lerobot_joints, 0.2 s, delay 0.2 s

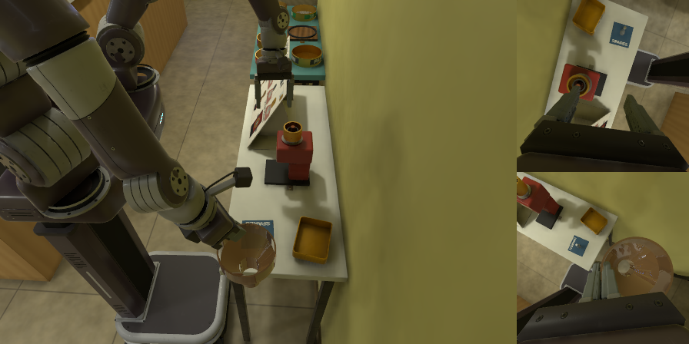R joints 26 -4 40 122 70 25 53, 359 -234 352, 36 27 -89, 59 -81 -1, 6. L joints 17 34 10 107 27 36 55, 430 236 309, 1 -28 -96, -100 -8 2, 80. Torso joints 849. Base. Camera 428 -558 862, -4 68 -73, 100 4 -3
{"right_j1.pos": 25.8, "right_j2.pos": -4.3, "right_j3.pos": 39.8, "right_j4.pos": 122.5, "right_j5.pos": 70.0, "right_j6.pos": 25.3, "right_j7.pos": 53.1, "right_grip.pos": 7, "left_j1.pos": 16.6, "left_j2.pos": 33.5, "left_j3.pos": 10.4, "left_j4.pos": 107.4, "left_j5.pos": 27.2, "left_j6.pos": 35.9, "left_j7.pos": 55.2, "left_grip.pos": 85, "t1.pos": 849.3, "forward.pos": 0.0, "left.pos": 0.0, "turn_left.pos": 0.0}

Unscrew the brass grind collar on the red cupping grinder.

{"right_j1.pos": 26.5, "right_j2.pos": -4.1, "right_j3.pos": 39.7, "right_j4.pos": 122.4, "right_j5.pos": 69.6, "right_j6.pos": 25.0, "right_j7.pos": 53.0, "right_grip.pos": 0, "left_j1.pos": 12.1, "left_j2.pos": 39.3, "left_j3.pos": 9.1, "left_j4.pos": 100.8, "left_j5.pos": 15.3, "left_j6.pos": 36.0, "left_j7.pos": 54.7, "left_grip.pos": 85, "t1.pos": 849.3, "forward.pos": -0.1, "left.pos": 0.0, "turn_left.pos": 0.0}
